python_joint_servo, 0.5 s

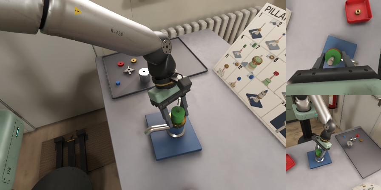R joints 4 46 12 82 -43 54 -77, 674 -57 96, 13 -41 -90, -96 -29 0, 54. Torso joints 481. Base. Camera 527 -292 530, 13 63 -76, 95 -31 -9
arm.servo_j([0.074, 0.810, 0.206, 1.435, -0.752, 0.940, -1.339])
arm.gripper.move(0.054)
torso.move(0.481)
base.move(0.000, 0.000, 0.000)

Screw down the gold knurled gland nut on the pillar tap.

arm.servo_j([0.011, 1.054, 0.091, 0.937, -0.423, 1.466, -0.764])
arm.gripper.move(0.044)
